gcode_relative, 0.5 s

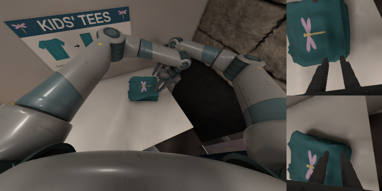R 698 -67 132, -3 37 -93, 6 -93 -37, 29. L 545 -79 132, -2 36 -93, 7 -93 -36, 29. Base. Head 3 56. Camera 128 2 674, 55 3 -83, 5 -100 0

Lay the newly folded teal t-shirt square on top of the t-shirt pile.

T1 G91 G1 X-9.1 Y43.7 Z17.4 A-6.7 B-0.7 C0.0 S33.9
T2 G91 G1 X1.1 Y43.8 Z17.8 A-6.8 B-0.8 C0.4 S34.2
M100 (base) 0.0 0.2 0.0
